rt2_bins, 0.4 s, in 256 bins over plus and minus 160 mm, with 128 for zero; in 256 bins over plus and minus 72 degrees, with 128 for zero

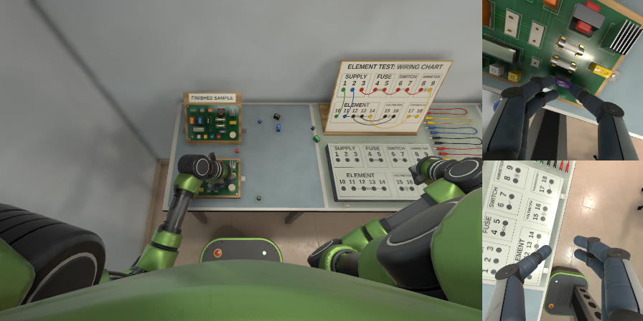R 299 -551 206, -5 -42 -90, -94 -29 19, 34, tips 0 -26 145, 12 25 146, -12 25 146. L 380 78 10, 0 3 -100, 28 -96 -3, 17, tips 0 18 145, 12 -19 146, -12 -13 144. Base. Head 0 65. Camera 93 -1 851, 42 0 -91, 0 -100 0

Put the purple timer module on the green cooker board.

0 128 128 128 128 128 128 187 128 128 128 128 128 128 128 128 128 128 128 127 129 128 128 251 128 128 128 128 129 128 128 128 128 128 128 128 128 128
